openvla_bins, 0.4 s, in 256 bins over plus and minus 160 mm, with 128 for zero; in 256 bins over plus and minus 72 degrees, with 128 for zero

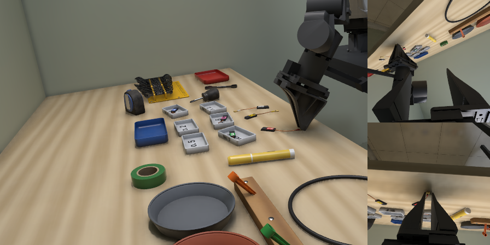R 259 3 807, -38 89 25, 11 32 -94, 13. L 347 -97 615, -81 45 37, -38 9 -92, 75. Camera 1089, -13 -94 -32

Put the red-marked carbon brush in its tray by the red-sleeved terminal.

128 128 127 128 128 128 16 128 128 128 128 128 128 255
